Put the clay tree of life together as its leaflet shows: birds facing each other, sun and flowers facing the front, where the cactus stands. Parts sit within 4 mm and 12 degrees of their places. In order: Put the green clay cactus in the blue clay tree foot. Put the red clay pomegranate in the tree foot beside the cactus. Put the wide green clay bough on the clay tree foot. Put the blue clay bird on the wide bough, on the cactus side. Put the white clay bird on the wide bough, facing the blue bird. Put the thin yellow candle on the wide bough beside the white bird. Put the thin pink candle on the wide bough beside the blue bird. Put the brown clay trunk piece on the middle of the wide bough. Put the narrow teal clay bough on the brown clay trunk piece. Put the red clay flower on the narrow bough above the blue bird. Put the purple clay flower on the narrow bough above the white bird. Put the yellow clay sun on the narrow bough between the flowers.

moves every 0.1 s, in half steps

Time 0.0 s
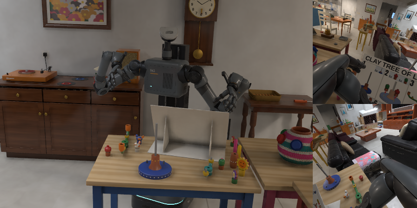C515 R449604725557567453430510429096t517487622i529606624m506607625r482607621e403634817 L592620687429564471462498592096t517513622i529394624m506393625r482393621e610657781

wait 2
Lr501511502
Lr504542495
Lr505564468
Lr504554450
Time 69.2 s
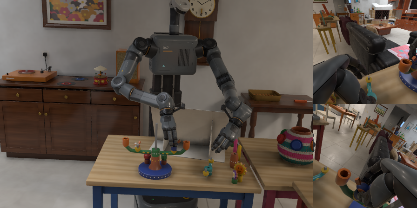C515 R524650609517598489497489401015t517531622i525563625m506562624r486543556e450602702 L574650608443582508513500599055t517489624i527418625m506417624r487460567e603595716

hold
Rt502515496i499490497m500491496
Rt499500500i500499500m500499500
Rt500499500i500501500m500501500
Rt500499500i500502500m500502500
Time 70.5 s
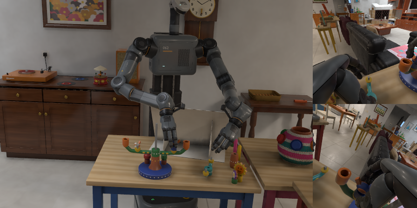C515 R524650609517598489497489401036t517520624i526573625m506573625r487541565e450602702 L574650608443582508513500599055t517489624i527418625m506417624r487460567e603595716

hold
hold
R500484500 L508494507500498500500
R500464500 L518486516500496500500
R499436502498498499500e482480487 L536474529500494500500
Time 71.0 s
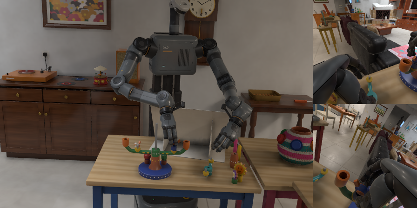C515 R524647609517598489497489401036t517521624i526573625m506573625r487541566e450601701 L575649609443582507512500599055t517489624i527418625m506417624r487460567e605597718

R496414502e476472485 L551464539500490500500
R473402495501496496500e462466489 L562454551500488500500
R445402490502496494500e450460497 L568448556502486501500
R430416487502496494500 L563452552502488501500
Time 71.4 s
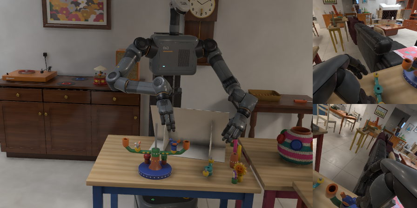C515 R518627608520597489499489401036t517521624i526573625m506573625r487541566e442594699 L588640619443582502503500600055t517489624i527418625m506417624r487460567e617603732

R430432487502496494500 L553458543500490500500
R448452490502496494500 L542472531500492500500
R471464494 L528482519
R490482496 L513492509
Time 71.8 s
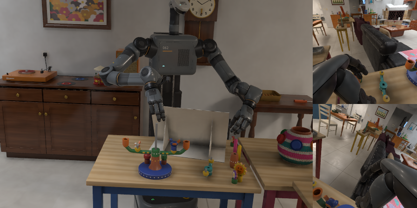C515 R507616606524597491501490400036t517521624i526573625m506573625r487541566e434588701 L597633626443582498497500600055t517489624i527418625m506417624r487460567e623605740

R497494497 L504498501502500501500
hold
hold
L499498502
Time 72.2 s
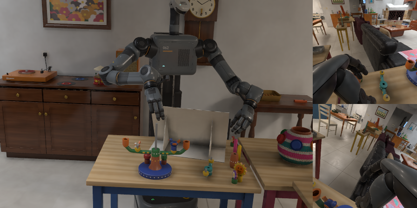C515 R507615606524597491501490400036t517521624i526573625m506573625r487541566e434588700 L598633626443582499497499600055t517489624i527418625m506417624r487460567e623604740

hold
B500500495
B500500482
R497500500 L498500499 B500500463
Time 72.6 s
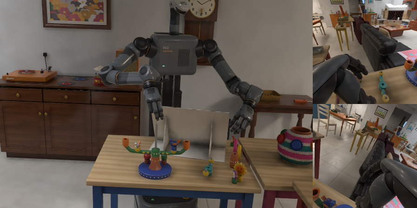C515 R504615606523597490499490400036t517521624i526573625m506573625r487541566e433588702 L596632625443582500499499600055t517489624i527418625m506417624r487460567e622604739

L494500498 B500500447
R492500501 B500500437
L494498500 B500500437
B500500443
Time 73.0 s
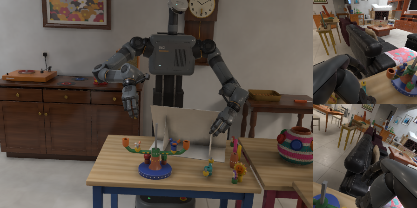C515 R473615612522597487482490402036t517521624i526573625m506573625r487541566e420588719 L567632615444582510516499599055t517489624i527418625m506417624r487460567e614604723

B500500456
B500500473
hold
R506500500 L506500500
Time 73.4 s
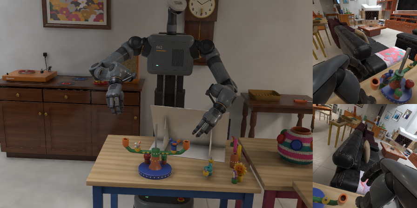C515 R458615618520597485473490404036t517521624i526573625m506573625r487541566e415588729 L552632612445582515525499597055t517489624i527418625m506417624r487460567e608604714

hold
hold
hold
L499500502
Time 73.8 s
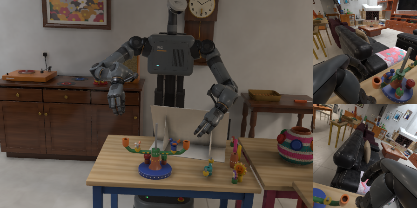C515 R460615617520597485474490404036t517521624i526573625m506573625r487541566e416588728 L553632612445582514524499597055t517489624i527418625m506417624r487460567e609604715

R498500499
hold
hold
hold
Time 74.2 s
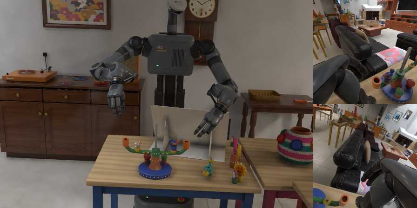C515 R460615617520597485474490404036t517521624i526573625m506573625r487541566e416588728 L553632612445582514524499597055t517489624i527418625m506417624r487460567e609604715

R500512513500496497500t500499500i500501500m500501500
R499528526500492494500t500497500i500502500m500503500
R497548543499486492500t500496500i500503500m500504500
R494562556502482489500t500498500m500502500
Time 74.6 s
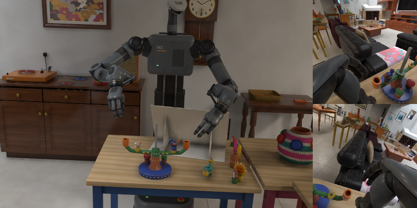C515 R460621622524596486479491403040t517519624i526575625m506575625r487541566e413590734 L553632612445582515525499597055t517489624i527418625m506417624r487460567e609604715

R495570564503478487500t500496500i500504500m500504500
R492574567502478486500t500498500i500502500m500501500
R492574567502478486500t500494500i501506500m500506500
R492574567503478487500t500498500i500501500m500501500
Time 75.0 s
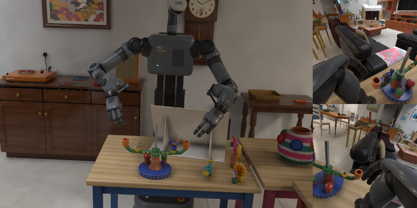C515 R459636637536593492494494400047t516515624i526578625m506578625r487541566e408591749 L553632612445582515525499597055t517489624i527418625m506417624r487460567e609604715

R492574567503478487500t500493500i501506500m500506500e476478543
R493576566506478487500t500498500i500501500m500501500e478474531
R498578564506478487500t500493500i501507500m500507500
R503578561506478487500t500499500i500502500m500502500
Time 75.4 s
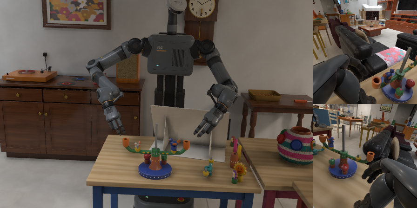C515 R458653652545589502510497401056t516510624i527583625m506583625r487541566e404587756 L553632612445582514525499597055t517489624i527418625m506417624r487460567e609604715

R511576557506480487500t500493500i501507500m500507500
R519572548506480490500t500498500i500502500m500502500
R524558534505484491500t500494500i501506500m500506500
R521538518502490494500
